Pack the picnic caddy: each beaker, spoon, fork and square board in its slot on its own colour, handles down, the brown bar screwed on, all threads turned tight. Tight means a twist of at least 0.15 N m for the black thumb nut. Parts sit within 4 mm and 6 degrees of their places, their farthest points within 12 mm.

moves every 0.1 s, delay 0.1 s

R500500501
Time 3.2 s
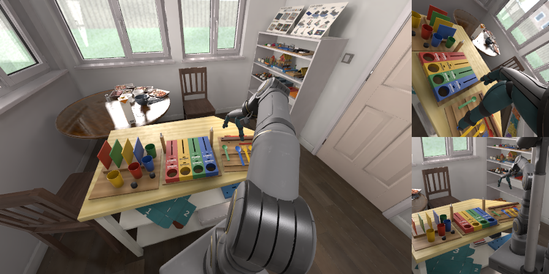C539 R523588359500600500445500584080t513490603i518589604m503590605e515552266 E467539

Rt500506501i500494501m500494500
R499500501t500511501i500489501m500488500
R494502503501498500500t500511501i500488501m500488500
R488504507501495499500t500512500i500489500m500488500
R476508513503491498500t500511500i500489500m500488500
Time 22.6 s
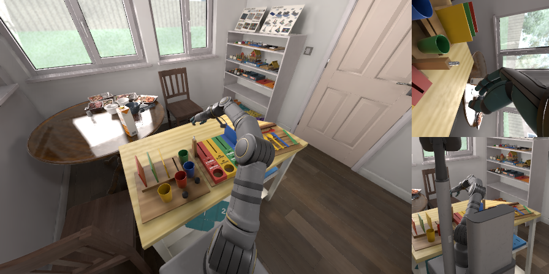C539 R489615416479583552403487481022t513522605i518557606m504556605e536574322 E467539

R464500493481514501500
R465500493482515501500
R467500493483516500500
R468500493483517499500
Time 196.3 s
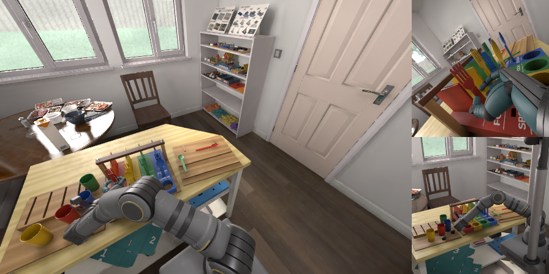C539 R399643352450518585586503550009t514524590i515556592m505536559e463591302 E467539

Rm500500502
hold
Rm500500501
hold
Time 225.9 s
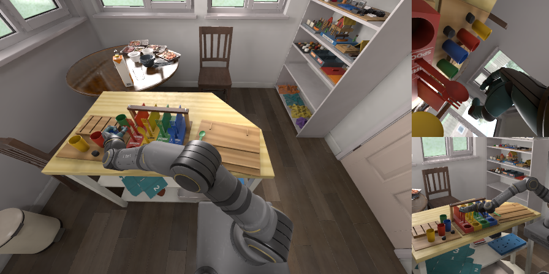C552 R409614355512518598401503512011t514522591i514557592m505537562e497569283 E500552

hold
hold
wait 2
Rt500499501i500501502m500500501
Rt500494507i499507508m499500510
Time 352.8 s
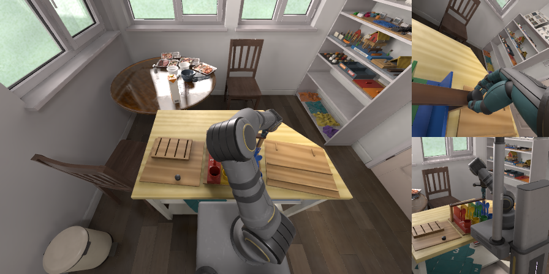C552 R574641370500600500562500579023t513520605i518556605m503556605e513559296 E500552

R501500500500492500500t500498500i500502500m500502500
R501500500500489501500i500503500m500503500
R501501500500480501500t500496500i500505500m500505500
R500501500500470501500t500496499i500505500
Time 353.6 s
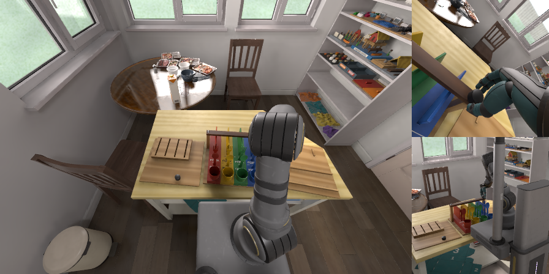C551 R573641370500600499499501600034t513515604i518563605m503562605e535551294 E500552

R500500500501439500500
R500500499500440500500
R501501499500445501500
R501501498499454501500
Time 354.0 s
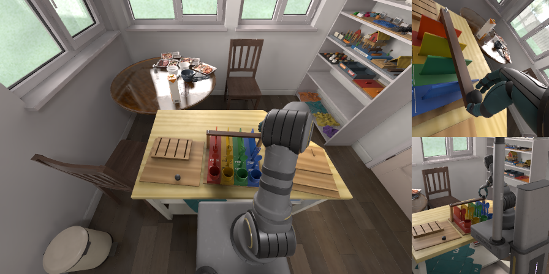C552 R573640370501600500442500581034t513515604i518563605m503563605e542555301 E500552

R501501499500471501500
hold
R500500500500495500500
hold
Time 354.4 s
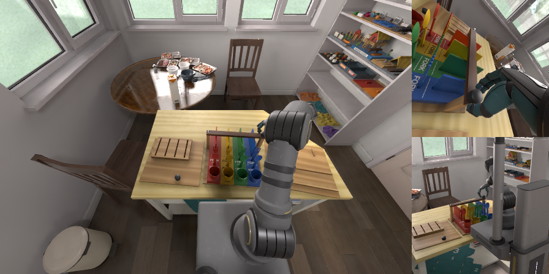C552 R574641370500600500418500557034t513515604i518563605m503563605e547562307 E500552

hold
hold
Rt500505501i500495500m500496501
hold
Ri500495500m500495500
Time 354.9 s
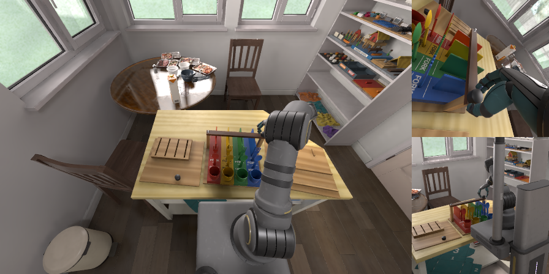C552 R574641370500600500418500557031t513517604i518561605m503561605e547562307 E500552

Ri500498500m500498500
Rt500505499i499496499m500497499
hold
R500499500500507500500t500505499
R500499500500518500500
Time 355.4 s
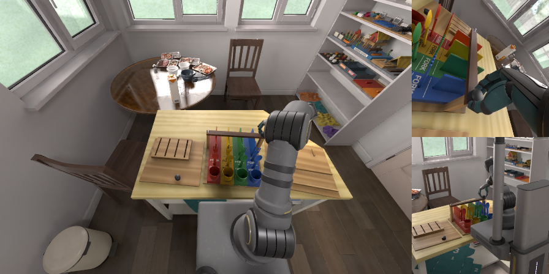C552 R574641370500600500418500558023t513521605i517557605m503557605e547562307 E500552

R500499500500532500500
R500499501500543500500
R500499501500551500500
R500499501500554500500
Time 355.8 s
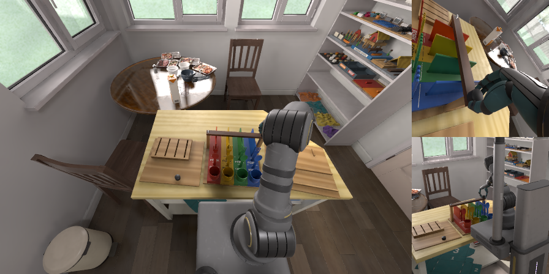C552 R574641370500600499451501587023t512521605i517557605m503557605e542555301 E500552

R500500501501552500500
R501499501501546500500
R501499501500534500500
R500499501500520500500
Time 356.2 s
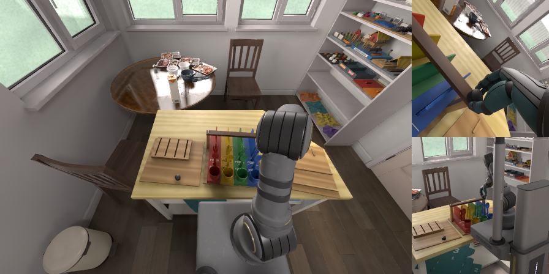C551 R574641370499600500504500600023t511521605i517557605m503556605e535551293 E500552

hold
Rt504505499m500499500
hold
hold
R500500501500509500500t504509498i500495499m500498499
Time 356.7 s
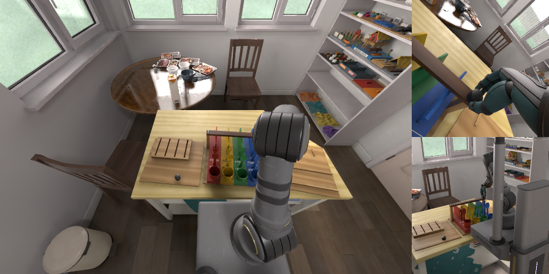C552 R574641370499600500511500599023t511520604i517556605m503556605e534550293 E500552

R500500501500519500500t504514497i500492498m500497499
R500500500499530500500t505515496
R500501500499536500500i500492498m500497499
R500500501500536499500
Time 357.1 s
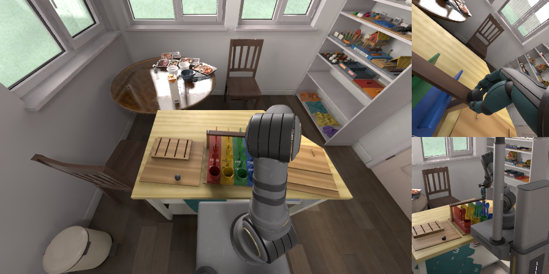C551 R574641370499600500533501594021t510522604i518556605m503555605e530550293 E500552

R500499502501532499500
R500499502501521499500t507513497
hold
Rt510514497i498492498m500496499
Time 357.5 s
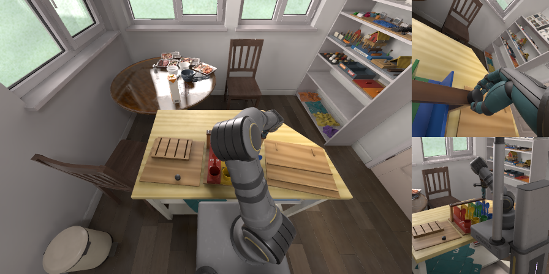C551 R574641370499600501562500578020t508522604i519555605m503555605e514558296 E500552

hold
Rt512514496
hold
Rt506507499i500496499m500498499
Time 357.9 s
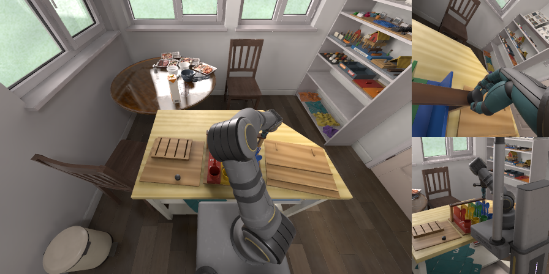C551 R574641370500600501562500578020t508521604i518555605m503555605e513558296 E500552

R501499501500500500500t499500500i501500500m500501500
R500499501500498500500t499499500i500501500
R500499500500496500500t500499500i500502500m500502500
R501500500499494500500t501498500i499503500m500503500
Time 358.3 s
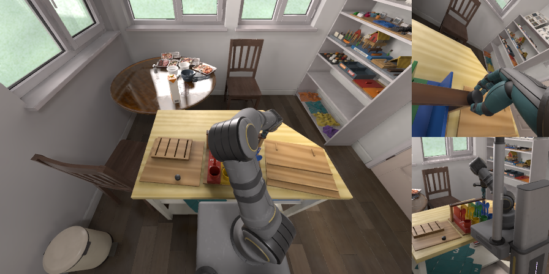C552 R574641370500600501561500579024t507519604i518556605m503556605e514558296 E500552

R501500500499492500500t501498500i500503500m500503500
R500501500499487500500t503493500i500507500m500507500
R500501499500480500500t504495500
R499500498500471501500
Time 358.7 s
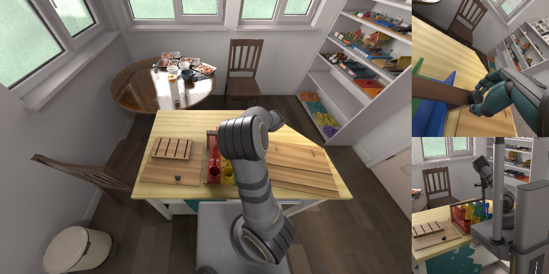C552 R574641370500600499549501587035t509515604i518562605m503562605e521554294 E500552

R499499498500463501500t503499500
R499498499501460500500i499501500
R500498499501462500500
R500498499501470500500m500501500
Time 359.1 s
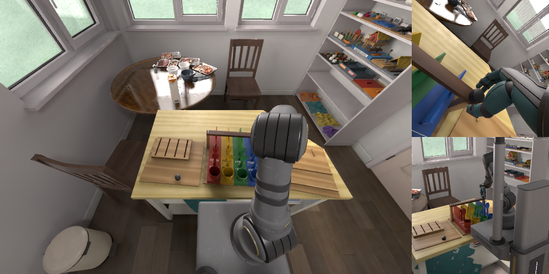C551 R573641370499600500514501599037t512514604i518564605m503564605e533550292 E500552

hold
R500500500500494500500
R500500500500502500500
R500500501500505500500
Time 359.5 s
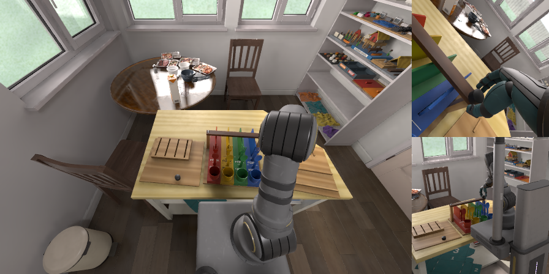C552 R573641369500600500495500600038t512513604i517564605m503565605e537550293 E500552

hold
hold
hold
hold
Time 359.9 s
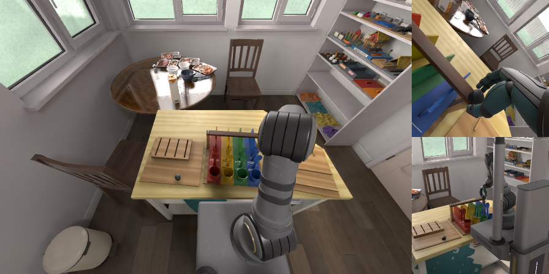C552 R573641370500600500498500600038t512513604i517564605m503565605e537550293 E500552

R500500501
R499500502
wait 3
Rt501505500m501494500
Rt502514500m500487500
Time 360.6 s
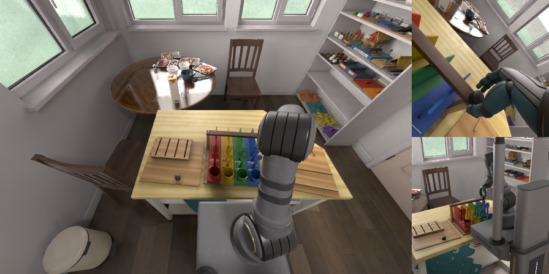C552 R573641370500600500498500600038t512513604i517564605m503565605e536550293 E500552

Rm500487500
hold
Rt501510499m501491499
Rt501514498m501487497
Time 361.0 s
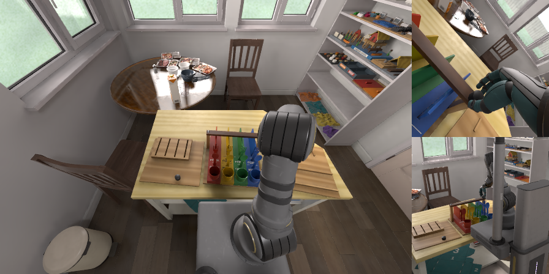C552 R573641370500600500498500600025t514522605i517564605m503556607e536550293 E500552

Rt502519496m501485496
Rt502523494
Rt502527492
Rt501527491
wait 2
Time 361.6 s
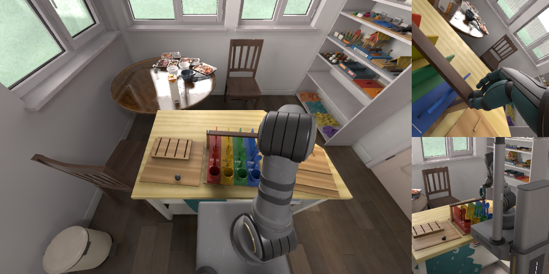C551 R573646372500600500499500600023t515525606i517564605m503557608e537556295 E500552

R500501502499506500500
R500501503499512500500
R500501503500519500500
R500501503500523500500
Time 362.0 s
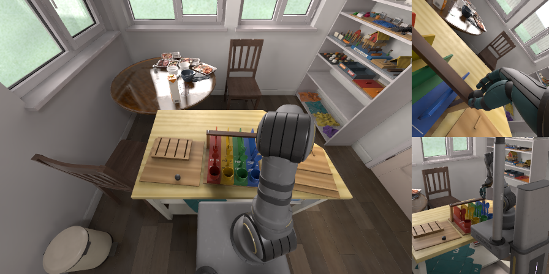C551 R573646372500600500509500600023t513525606i517564605m504557608e535556294 E500552

R500501503500526500500
R500502504500526500500
R501501504500524500500
R502501504500522500500
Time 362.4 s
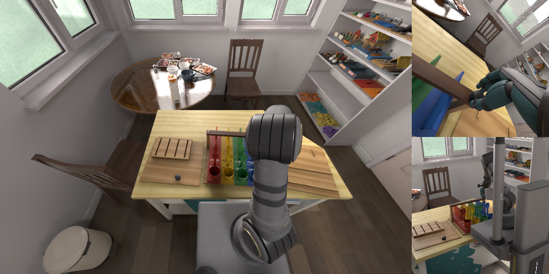C551 R573646372500600500536500593024t509524606i517564605m504558608e528556294 E500552

R502501503500519500500
R502501503500517500500
R502501503500515500500
R503501503500512500500
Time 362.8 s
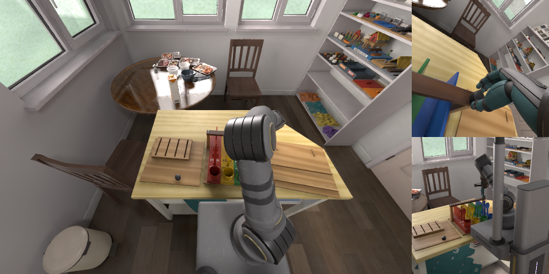C551 R573646373500600500554500584024t506524605i517564605m505558608e519560297 E500552

R503501502500508500500t507507497
Rt509509496
Rt511509496
Rt513514494
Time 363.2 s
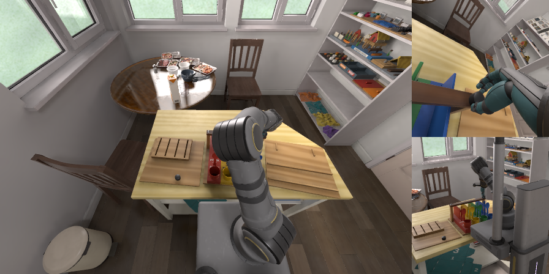C552 R573640371500600501558499581027t506520604i517564605m505555608e515557295 E500552

Rt515522493
Rt508520493
Rt499507499m500493498
Rt492491502m500501500
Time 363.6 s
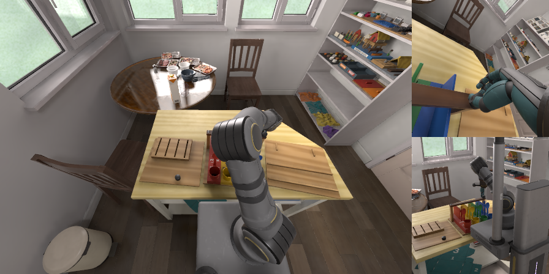C552 R572641371500600501558499581015t521532601i517564605m504554608e515557295 E500552

Rt492488503i500501500m500502500
Rt492489502i500502500m500502500
Rt493492501i500503500m500502500
Rt496495500i500504500m500502499
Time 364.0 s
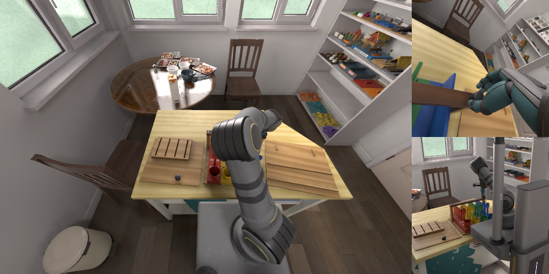C552 R573641371500600500559500581029t514520604i517565605m505558608e515557295 E500552

Rt499493500i500507500m500509498
Ri500504500m500511497
Ri500501500m499507498
Ri500498500
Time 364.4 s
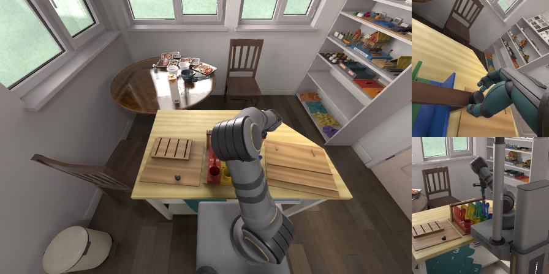C552 R573641371500600500559500581043t512513604i517571605m504567605e515557295 E500552

Ri500496500m499499500
Ri500496500
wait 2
R500500500500499500500t500501500
R500500500500498500500t501509499i500495499m500497499
R500500500500497500500t500502500i500498500m500498500
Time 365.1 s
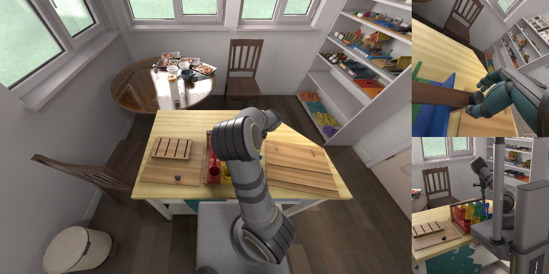C552 R573641371500600500559500581041t512512604i517566605m504566605e515557295 E500552

R501500500500495500500t501510499i500494499m500496499
R500500500500493500500t500497501i500501501m500500501
R500500500500489501500
R500501499499479501500
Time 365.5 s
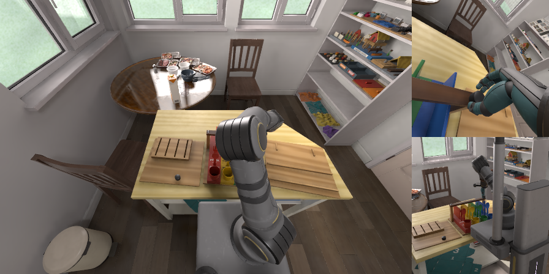C552 R573641371500600500553500585032t513518604i517563605m504564605e519554294 E500552

R501500498499468501500
R502499498500460500500
R502497499501459500500
R501497500502470500500
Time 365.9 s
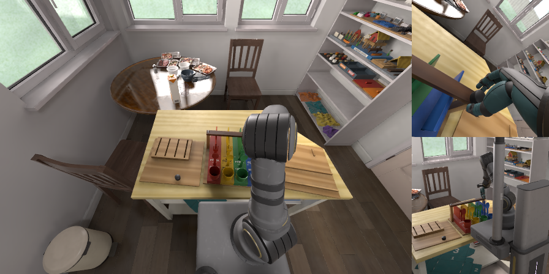C552 R573641370499600499527501596037t513514605i517564606m504565606e531550292 E500552

R500499500501484500500
R500499500500497500500
R500500500500504500500
R501500500500505500500
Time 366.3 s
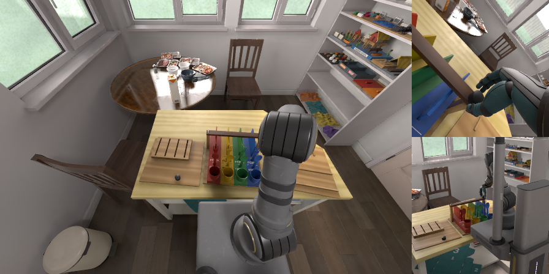C552 R573641370500600500502500600037t513514605i517564606m504565606e536550292 E500552

hold
hold
hold
Rt501513500m500488500
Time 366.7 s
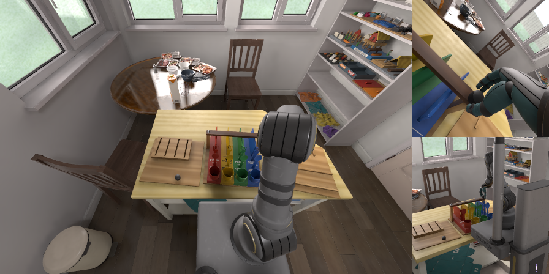C552 R573641370500600500505500600037t513514605i517564606m504565606e536550292 E500552

Rm500486500
hold
Rt501508499m500493499
R500500501t501513498m500490497
Rt502517496
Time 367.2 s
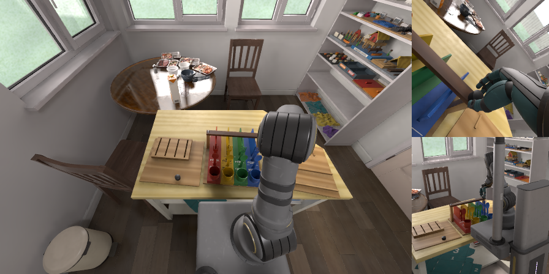C552 R573641370500600500505500600025t514522606i517564606m503556607e536550292 E500552

Rt502520494
hold
Rt501520494
Rt500520493
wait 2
R500500502500507500500
R500500502500513500500
R501500503500520500500
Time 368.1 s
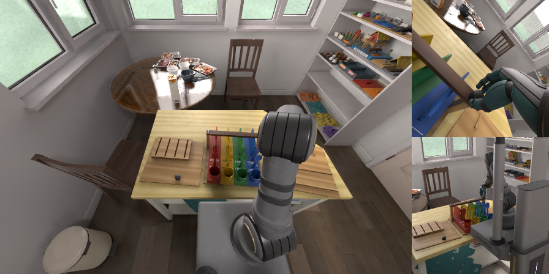C551 R573647372500600500509500600023t513524605i517564606m503556607e535555294 E500552

R501500503499524500500
R501500503499525500500
R502500502500523500500
R502500502500520500500
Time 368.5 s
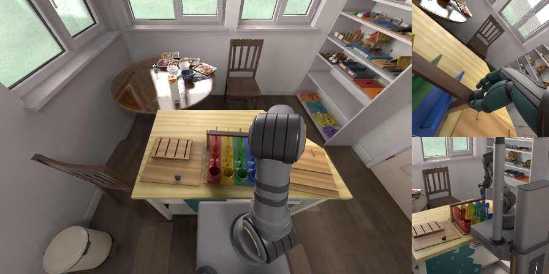C551 R573647372499600500531501595024t510524605i517564606m503557608e531556294 E500552

R503500502500517500500
R503500502500515500500
R503500502500512499500
R502500502500508500500
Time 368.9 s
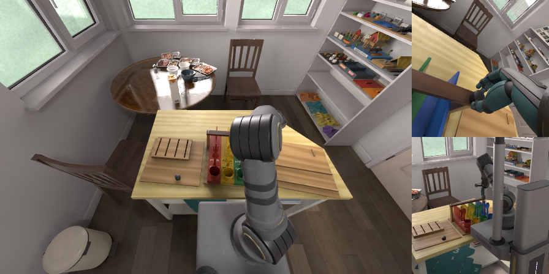C551 R573641370499600500551500586025t508524605i517564606m503558608e521554294 E500552

hold
hold
hold
Rt500492500i500499500m500505500
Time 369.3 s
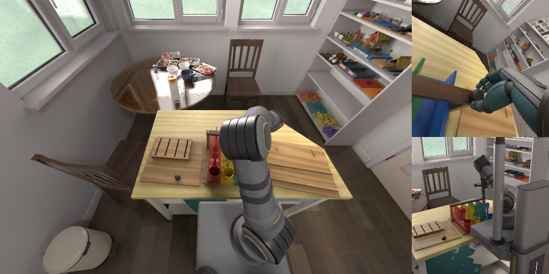C551 R574647372499600500555500584024t508524605i517564606m503557608e519561297 E500552

Rt499483499m500509500
Rt500483498m500513500
Rm500507500
Rt501498500m500500499
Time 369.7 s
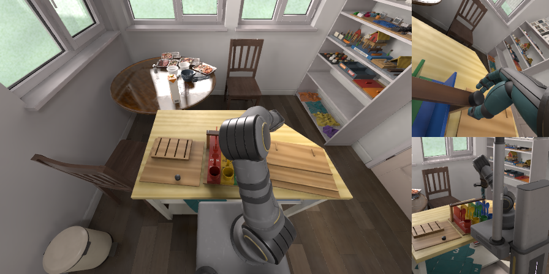C552 R573641371499600500555500584042t508510604i517564606m503566608e519555295 E500552

Rt501505501m500496499
Rt502508501m501496498
hold
hold
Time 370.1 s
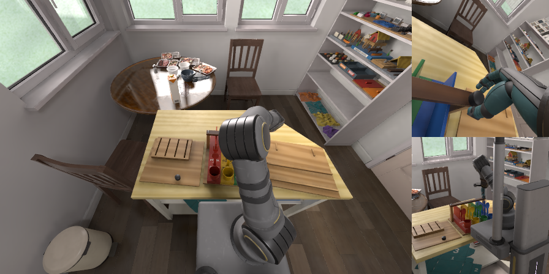C552 R573641371499600500555500584038t509513604i517564606m503563606e519555295 E500552

hold
Rt500501500
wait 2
R501500499500491500500e519490494
R502500498500483500500
R503500498500476500500
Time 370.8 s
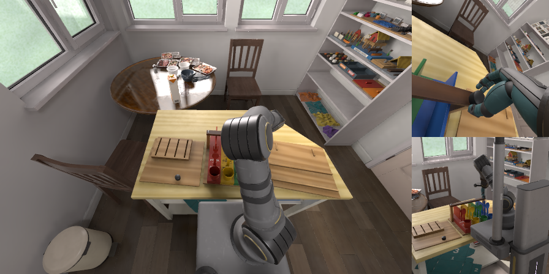C552 R573641371499600500551500586035t509516604i517564606m504563605e520554294 E500552

R503498499500475500500
R502498500500482500500
R501498500500490500500
hold
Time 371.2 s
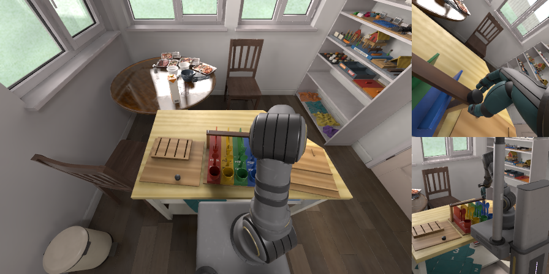C552 R574641370500600500528500596035t509516604i517564606m504563605e532550291 E500552

hold
hold
R501500501t503503501i500496500m500497500
Rt503505501i500494500m500495500
Rt503505500i500493500m500495500
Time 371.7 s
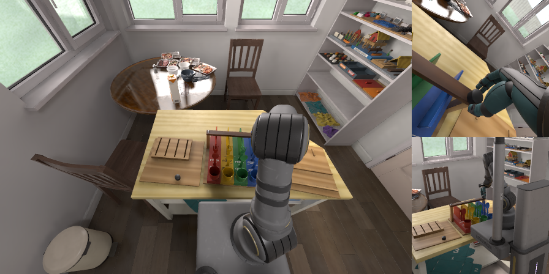C552 R574641370500600500526501596032t511517605i517562606m504562605e533550291 E500552

Rt501506500i500493500m500495500
Rt501502500i500493500m500495500
Ri500498500m500495500
Rt501502499i500497499m500499499
Rt501511498i500492498m500498499
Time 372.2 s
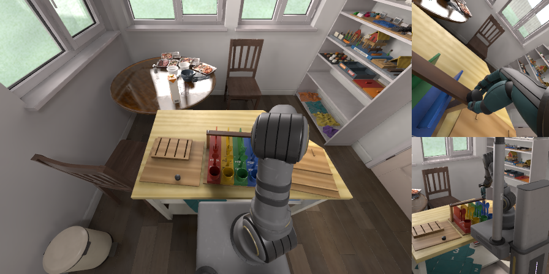C552 R574641370499600500526500596024t512519605i518556606m504555606e533550292 E500552

Rt502518495i500487496m500496498
Rt502523493i499483495m500493498
hold
Ri499484494m500493497
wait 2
R501499500500504500500
R501499500500509500500t502516496i499489497m501496499
R501500500500515500500
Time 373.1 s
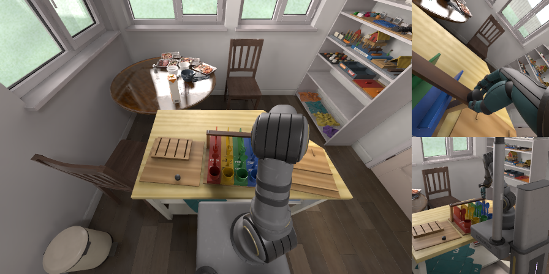C552 R574641370499600500528500596020t512521605i519555606m503554605e532550292 E500552

R501500500500518500500
R500500500500518500500i499488496
R500500500500516500500
R501500500500515500500t505518495i498486496m500495498
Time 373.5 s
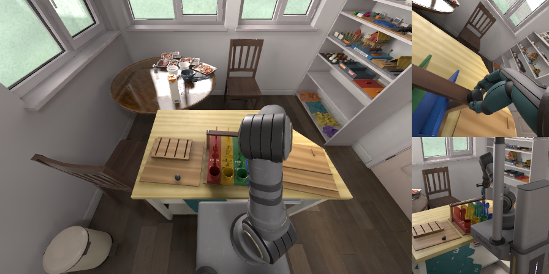C552 R574641370499600500546500589020t510522604i519555606m504555605e524552293 E500552

R501500500500514500500t507520494i498486495m500494498
R501500500500513500500t508522493i498485495m500493497
R501499500500511500500t509522493
hold
